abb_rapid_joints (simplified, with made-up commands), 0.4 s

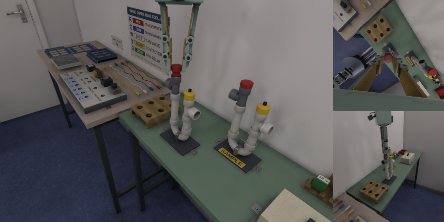R joints 4 42 88 0 50 -49, 883 -62 297, 0 0 -100, 71 -71 0, 32. Torso joints 225. Camera 512 -493 517, 50 65 -58, 79 -61 1
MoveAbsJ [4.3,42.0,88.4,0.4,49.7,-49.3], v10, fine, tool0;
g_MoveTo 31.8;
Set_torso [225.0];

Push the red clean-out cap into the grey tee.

MoveAbsJ [4.3,43.1,89.1,0.4,47.9,-49.3], v50, fine, tool0;
g_MoveTo 19.1;
